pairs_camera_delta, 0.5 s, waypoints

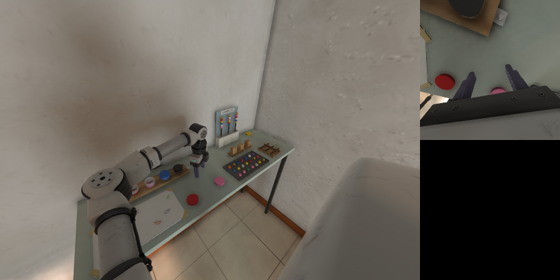R -52 156 724, 0 86 51, 33 -48 81, 66. Base. Camera 552, 0 -86 -51

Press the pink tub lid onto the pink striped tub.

position x=+100 y=+32 z=-17 rotation rx=+0.0 ry=+0.1 rz=-0.1 | base forward=+0 left=+0 turn_left=+0.0
